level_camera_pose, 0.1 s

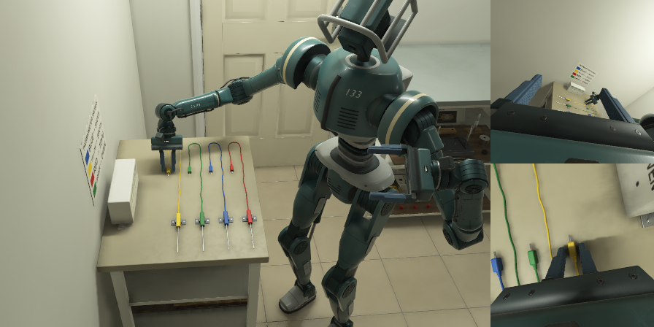R -254 1128 1354, 3 90 -43, -100 -1 -9, 26. L 308 683 820, -99 7 12, 9 -34 94, 110. Base. Camera 1144, 2 63 78, 100 -3 0
R436782588503590457400499491026 L577671455401507512509466594110 B500500500

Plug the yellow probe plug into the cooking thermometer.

R436782588503590457400499491002
